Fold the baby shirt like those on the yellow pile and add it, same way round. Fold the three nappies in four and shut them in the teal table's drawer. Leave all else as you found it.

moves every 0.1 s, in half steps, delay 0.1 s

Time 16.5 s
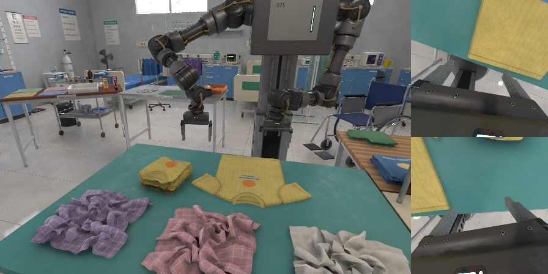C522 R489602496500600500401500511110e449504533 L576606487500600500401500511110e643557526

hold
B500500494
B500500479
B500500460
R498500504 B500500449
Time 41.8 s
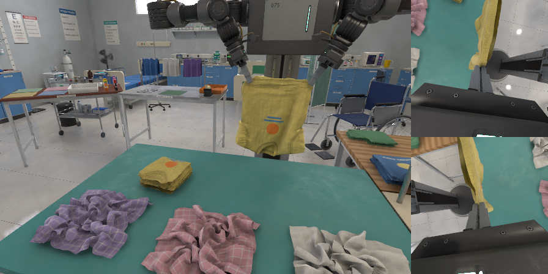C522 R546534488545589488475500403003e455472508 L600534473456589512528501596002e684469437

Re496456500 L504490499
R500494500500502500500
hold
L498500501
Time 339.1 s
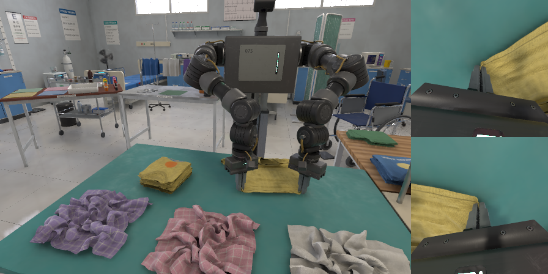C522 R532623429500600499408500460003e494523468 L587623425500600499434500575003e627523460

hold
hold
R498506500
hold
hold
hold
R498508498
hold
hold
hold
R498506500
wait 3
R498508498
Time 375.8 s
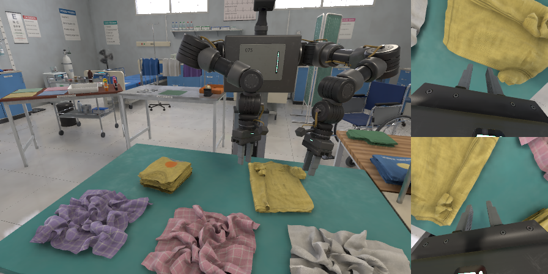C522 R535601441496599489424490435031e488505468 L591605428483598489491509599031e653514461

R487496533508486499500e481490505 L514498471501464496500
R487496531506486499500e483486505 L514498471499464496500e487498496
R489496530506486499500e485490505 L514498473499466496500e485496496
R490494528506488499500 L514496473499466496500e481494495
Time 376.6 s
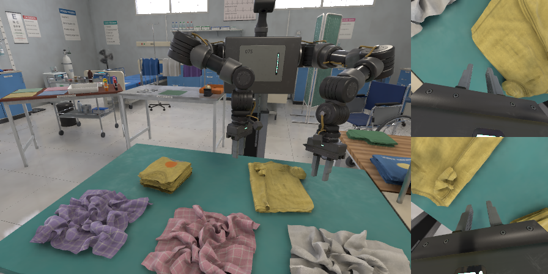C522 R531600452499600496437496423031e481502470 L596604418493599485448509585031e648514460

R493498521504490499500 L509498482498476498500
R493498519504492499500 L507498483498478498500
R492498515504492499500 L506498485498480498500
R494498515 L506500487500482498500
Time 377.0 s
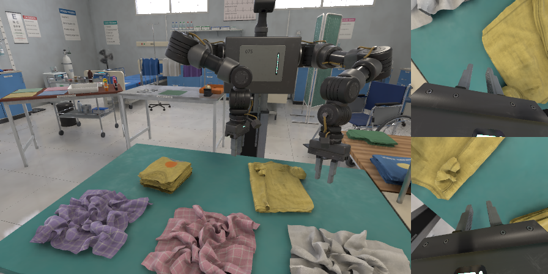C522 R530599456499600498441498419031e478502471 L598604414496599484436510576031e646515460

R494498513502496500500 L506500489500486500500
R496498511502496500500 L505500491500488500500
hold
R500500502
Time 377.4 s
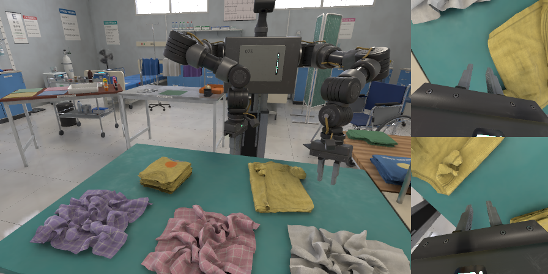C522 R529599458500600500444500417031e477502471 L599604412498599483428510569031e644516459

hold
L500500500
hold
R502500500500496498500
R508502501499488496500
R516504499499480494500
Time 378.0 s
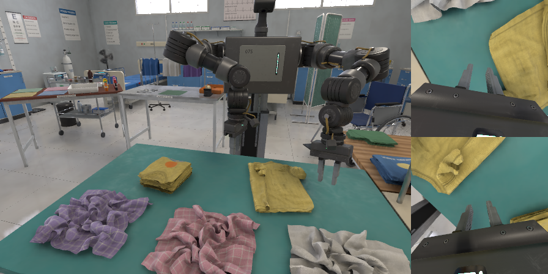C522 R529599458500600500445500416031e476502471 L599604411499599483428511568031e644516459

R522508498501474494500
R526508498501468494500
R528510499501466492500e510504496
R530512499498462490500e508504497
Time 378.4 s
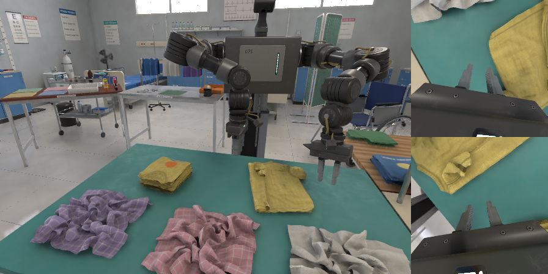C522 R532600458504600501459502409031e477503471 L599604412499599483428511568031e644516459

R530512499498460490500
R532514499498460490497
R534514498498460488500
R534516498496460488500
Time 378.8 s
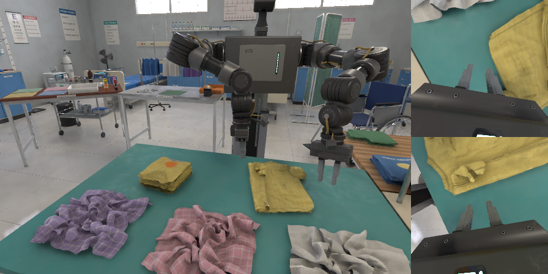C522 R538603458510600502483503402031e479504470 L599604412499599483428511568031e644515459

R532516499496460488500
R530516499496464490500
R528516499496466490500
R526516498496472490500
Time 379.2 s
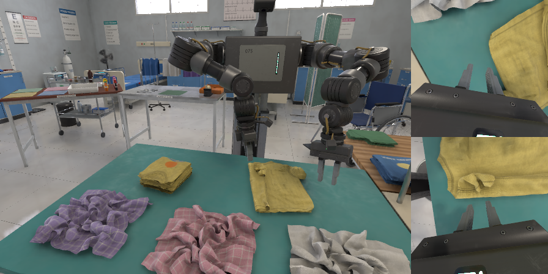C522 R544606457516599503509502400028e481507469 L599604411499599483428511568031e644515459

R522518498497476492500
R518516499497482494500
R514516500497488496500
R510516500498494498500e512504496
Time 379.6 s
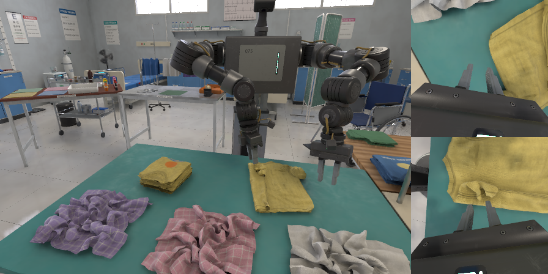C522 R549609457520598504525499403028e483510469 L599604411499599483428511568031e644515459

R508518501e512508496
R506520499e512512496
R504522499
R502524500
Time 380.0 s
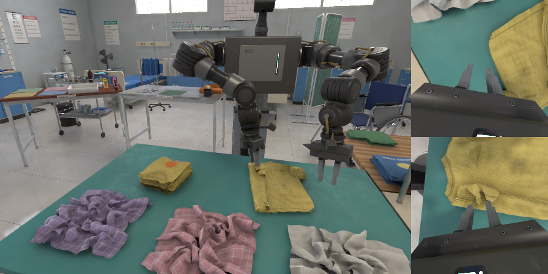C522 R550612457521598504528498404028e485512468 L599604412499599483428511568031e644516459

R502524500
R502522500
R502520500
R502518502
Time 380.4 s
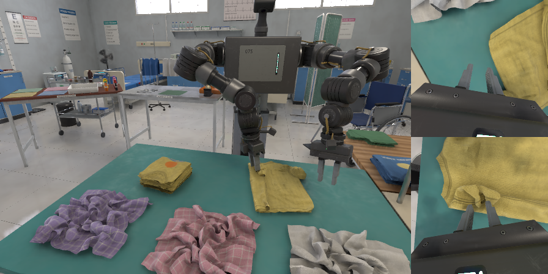C522 R551617457521598504528498404028e486516468 L599604411499599483428511568031e644516459

R502514502
R500510500
R500504500
hold
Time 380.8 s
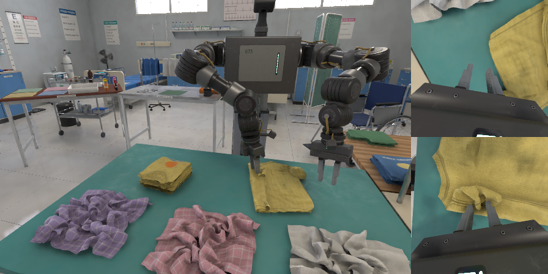C522 R551620457521598504528498404028e487518468 L599604411499599483428511568031e644516459

hold
R500500500500498500490
R500500500500498500490
R500500500500500500490
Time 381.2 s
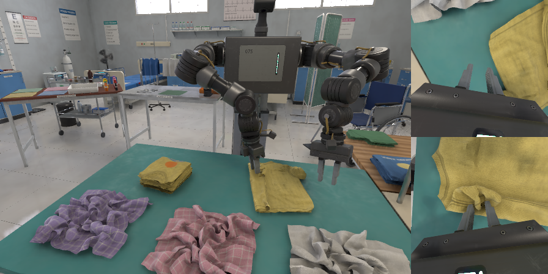C522 R551620457521598504528498404019e487518468 L599604411499599483428511568031e644516459

R500500500500500500491
R500500500500500500492
hold
R500500500500500500495
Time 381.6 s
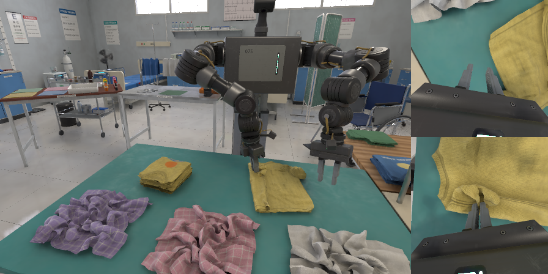C522 R551620457521598504528498404006e487518468 L599604411499599483428511568031e644516459

hold
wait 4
R502492502499500504500
R504486501499500508500
R511478502498500514500
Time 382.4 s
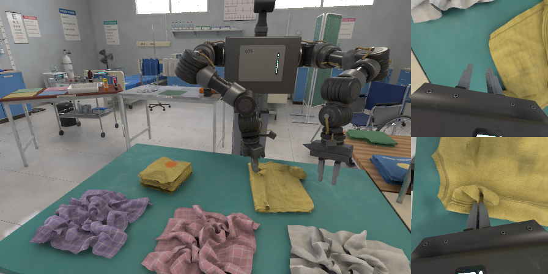C522 R551620457520598504528498404002e487518468 L599604411499599483428511568031e644516459

R512476502499500518500
R512476502499500516500
R508482501500500514500
R502490500
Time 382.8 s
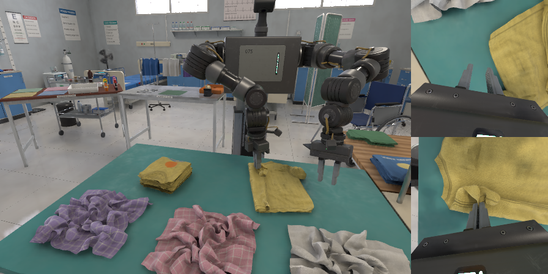C522 R553615457511599503529500404002e495513467 L599604411499599483428511568031e644516459

hold
hold
R500500502
hold
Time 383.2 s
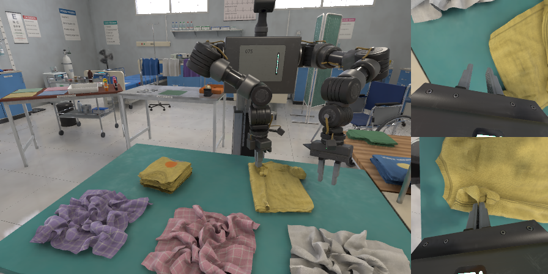C522 R554614457507600503528501404002e498512467 L599604411499599483428511568031e644516459

hold
hold
R500500502
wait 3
R510498500500500502500
R520496501499502504500
R533492501499502506500
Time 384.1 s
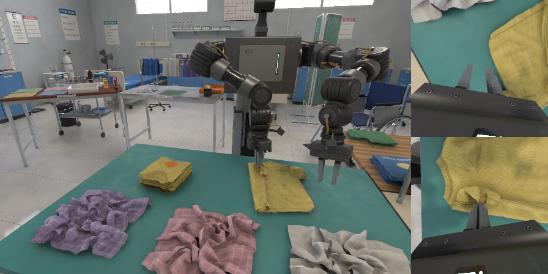C522 R554614457507600503528501404002e498512467 L599604411499599483428511568031e644516459

R537492502497504509500
R539494502499504508500e559490500
R537496502499504508500
R533500501499504508500
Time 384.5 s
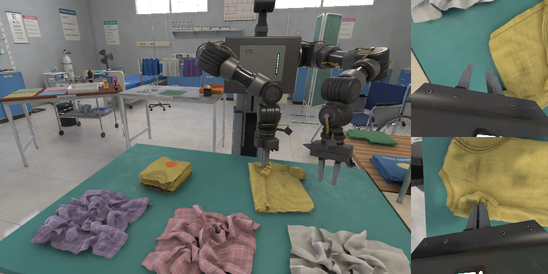C522 R561613458503600502526501404002e508511467 L599604411499599483428511568031e644516459

R531506503497504509500
R529514503497504509500
R529520503497506509500
R527524502499506508500
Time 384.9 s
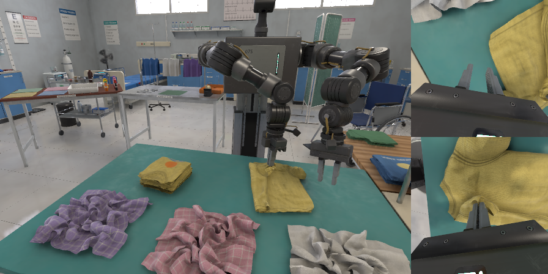C522 R567614458497600501524502403002e518512468 L599604411499599483428511568031e644516459

R525524504499504508500
R519520503499504506500
R512516502
hold
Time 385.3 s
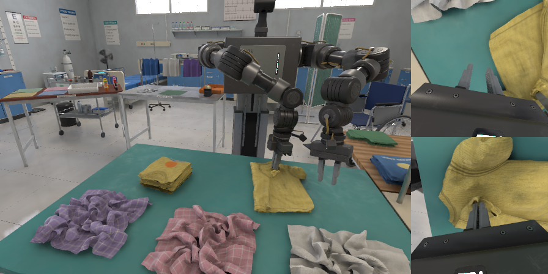C522 R571618459492600501521502402002e527516470 L599604411499599483428511568031e644516459

R502504500
hold
hold
R496502501500500502500
R490504502501500504500
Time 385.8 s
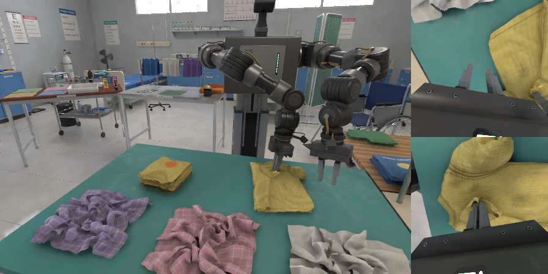C522 R572620459492600500520502402002e528517470 L599604411499599483428511568031e644516459

R484506503501500506500
R482508503501500508500
R484508503
R488506502501500506500
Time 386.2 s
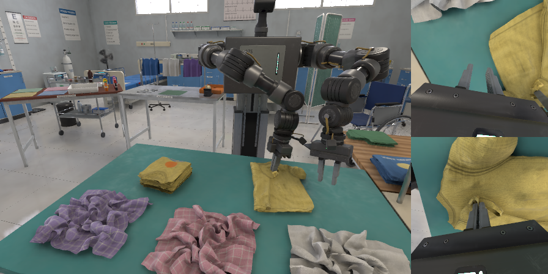C522 R570620459488599501520503402002e528517470 L599604411499599483428511568031e644516459

R492504501
hold
hold
hold
R498502500500500500510
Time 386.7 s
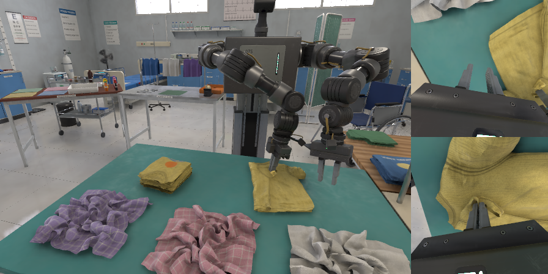C522 R568621459486599501520504402002e529518470 L599604412499599483428511568031e644516459

R498502500500500500506
R498502500500500500512
R498500500
R500496500500500500514
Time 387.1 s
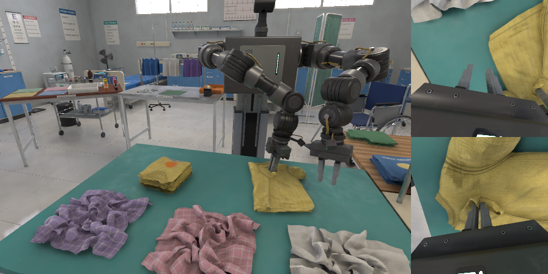C522 R568621459486599501520504402010e529518470 L599604411499599483428511568031e644516459

R500486500499498496500
R504474499499494492503
R504464499500490488500
R506462501500486488500
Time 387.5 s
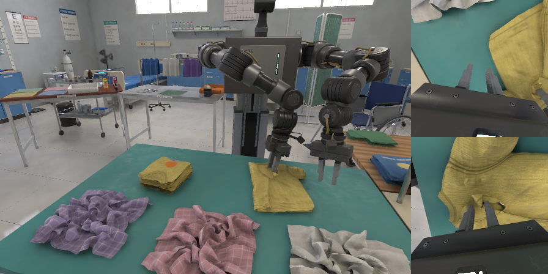C522 R568618459489599500522503403023e527516470 L599604411499599483428511568031e644516459

R502472502500488490500
R504484501
hold
R500500500
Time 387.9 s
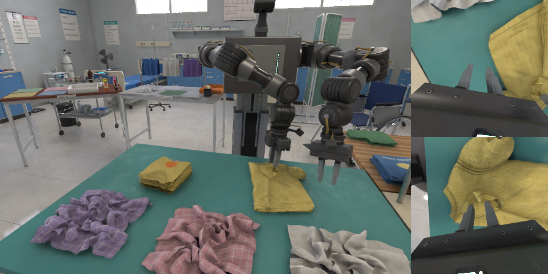C522 R569614459495600500529501404023e522512468 L599604412499599483428511568031e644516459

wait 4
R498500500
hold
hold
R500500500
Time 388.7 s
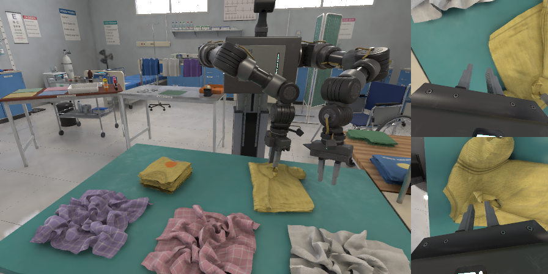C522 R569614459495600500529501404023e521512468 L599604411499599483428511568031e644516459

hold
R502500500500498500503
R506496501502492498500 L498502498498498500500
R512492502501486494500 L496502499498496500500
R516488501501478492500 L495504497498494500500
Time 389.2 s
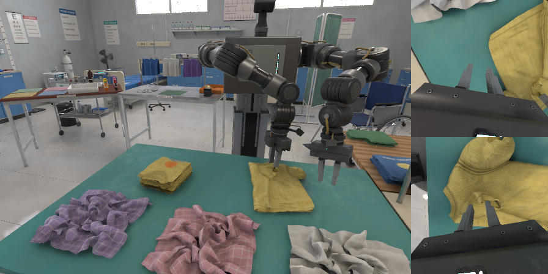C522 R569613459495600500531502405026e522512468 L599604411499598482427511567031e644516459

R521488503500472490505e498482500 L493506497500494502503
R525486502498468488500 L493508495498492502500
R529486501498464488504 L493508495498492502500
R531486501498462488500 L493508493498490500500
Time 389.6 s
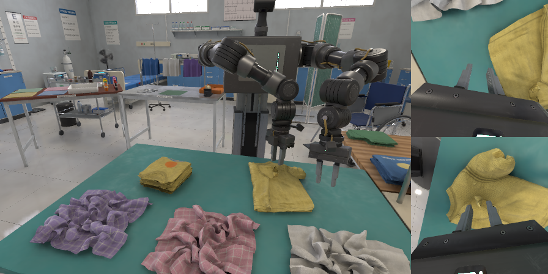C522 R573611459502600500548499412035e521509468 L598606411498598482424511564034e643517459

R531486501498462488500 L490508491498490502500
R531488501496462488500 L490510491498490502500
R529490501496462488505 L491510493498488502500
R529492501494464491500 L489510494498488502500
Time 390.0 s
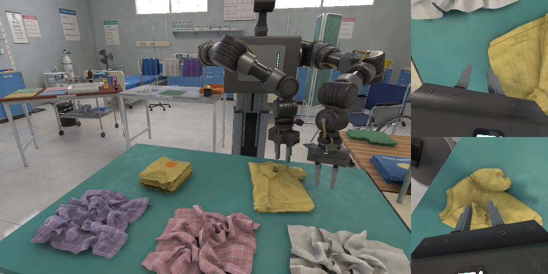C522 R579609460509600499568493427040e521507468 L596607409499598481420510559034e641518459

R526496500494468491500 L489510494496488503500
R524500500495470493500 L489510492496488503500
R524502498495468493504 L490510491496488503500
R526502500495468495500 L489510492498488502500
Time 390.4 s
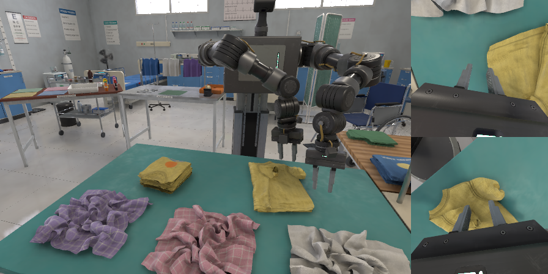C522 R584608460515599499581487443044e522506469 L594609408499598479415510552034e638521459

R526502498495468495500 L489512492498488502500
R526502500495468495500 L489510492498488502500
R526504498493468493503 L491510493498488502500
R526504498493468493500 L491508493498490502500
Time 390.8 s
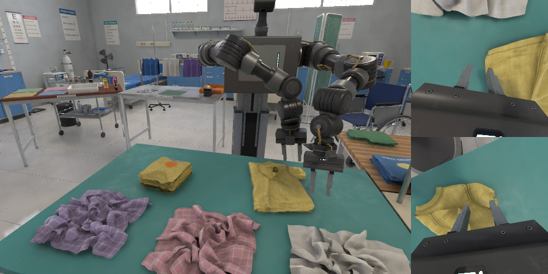C522 R589609459519598499591482462047e524506469 L592611406499598478411509545034e635523459

R524506498493470495500 L491510493498490502503
R522504500493472497500e506514499 L493508493496492503500
R520506501493476497500e502522498 L493508495498492502500
R516504499495480497500 L495506495498494502500
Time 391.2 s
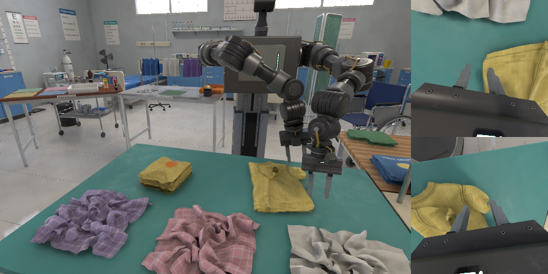C522 R593610459522598499596478481047e527507470 L590613405499597476409508540037e633524460

R512504498495482497503 L493506497498494502500
R510502500496486499500 L495502497
R508502501498490498500 L496502499500496502500
L498500498500498500500
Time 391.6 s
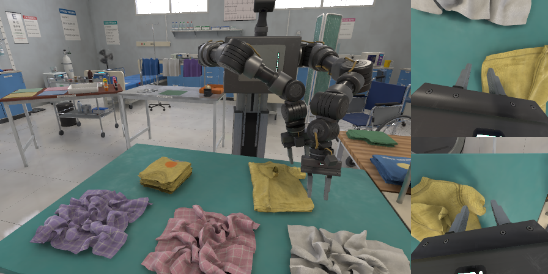C522 R596610459524597498597476493050e527509470 L590614404499597476407508536037e632526460

hold
hold
R500500500
hold
hold
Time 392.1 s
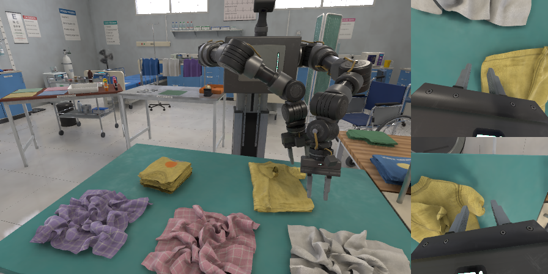C522 R596611459524597499597476494050e528510470 L589614404499597476407508536037e632526460

hold
R503506495491500508497e521506507 L498502498500500502500
R507514491485502517495e544516511 L496508499501500504497
R509520492479502522500e557526517 L493512497
R507524491480502524500e560532521 L493518497501500504500
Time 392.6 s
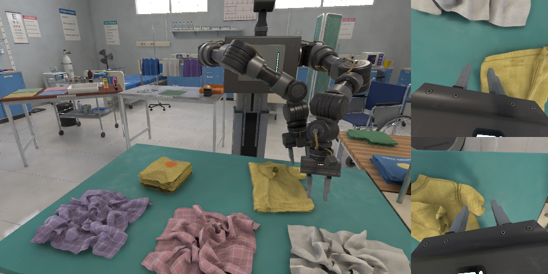C522 R597612458520598495598480495046e531511471 L589615404498597476407507536037e632526460

R505526495485502517500e545536517 L491518493501502506497
R499530496490502512500e529536514 L489522494501502506497
R498530498495502507500e518534509 L489518494501502506500
R500528498495500505500e513534508 L491516493501500506500
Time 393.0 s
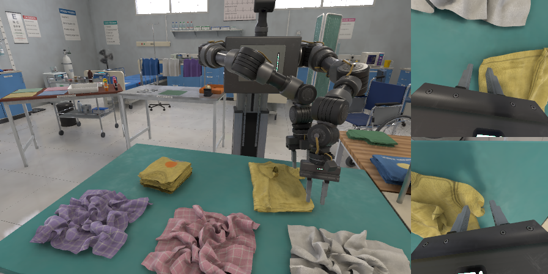C522 R598616457508598485599491495045e539517474 L588618403494597477407503536031e630529460

R500524500e507530505 L493512495
R500518500e498524502 L494510499501500504500
R500510500e502512502 L496506501
Re498508500
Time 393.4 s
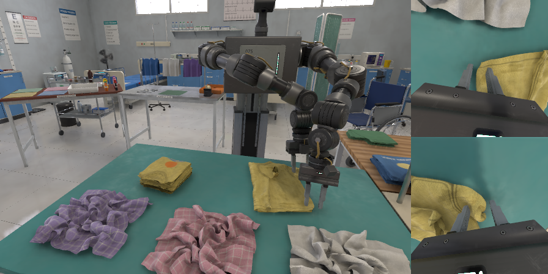C522 R598621457506598482600493495045e541523475 L586621402491597477407500537031e629531461

L500500498
hold
hold
hold
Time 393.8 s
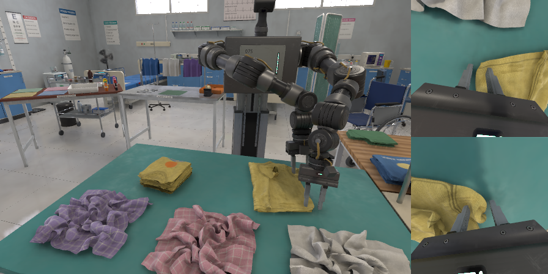C522 R598622457506598482600493495045e540524475 L586621402491597477407500537031e628531461

hold
L500502500
L500506500
L500508500
L498506498
